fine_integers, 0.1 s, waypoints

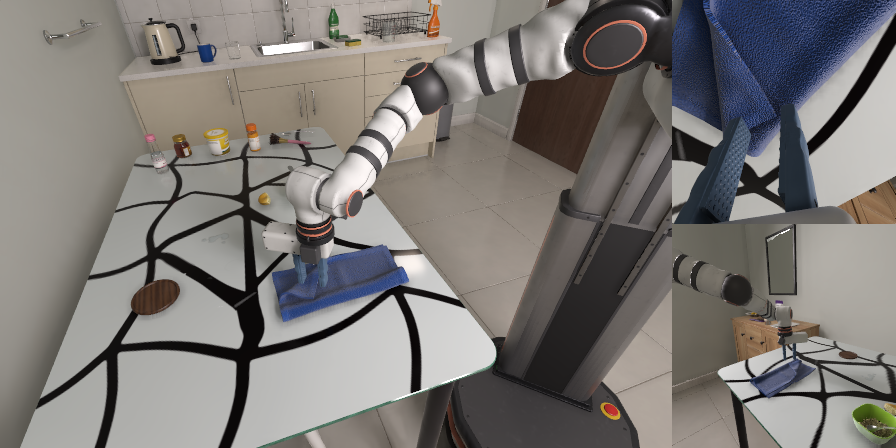R 287 -528 62, 0 0 -100, -21 98 0, 34. Camera 692 -250 553, -70 -40 -59, -47 88 -5
28740,-52814,6235,3268,-31240,-65,3412

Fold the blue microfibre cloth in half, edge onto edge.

28261,-53428,4143,4475,-31144,3,3412
